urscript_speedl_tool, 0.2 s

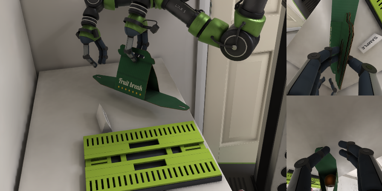R -206 596 1257, 20 97 -15, 62 0 79, 20, tips 0 -19 145, 12 18 147, -12 18 147. L -38 503 1093, 2 100 3, -62 3 -78, 0, tips 0 20 143, 12 5 144, -12 5 144. Base. Camera 686, -2 52 86, 100 4 0

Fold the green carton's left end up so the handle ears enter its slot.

speedl(in_tool([0.060, -0.028, 0.133, 0.00, 0.00, 0.00]), a=5) # right
rq_move(215) # right
set_thumb([0.000, 0.000, 0.000]) # right
set_index([0.000, 0.000, 0.000]) # right
set_middle([0.000, 0.000, 0.000]) # right
speedl(in_tool([0.000, 0.003, 0.001, 0.00, 0.00, 0.00]), a=5) # left
rq_move(255) # left
set_thumb([0.000, 0.000, 0.000]) # left
set_index([0.000, 0.000, 0.000]) # left
set_middle([0.000, 0.000, 0.000]) # left
set_base([0.000, 0.000, 0.00])
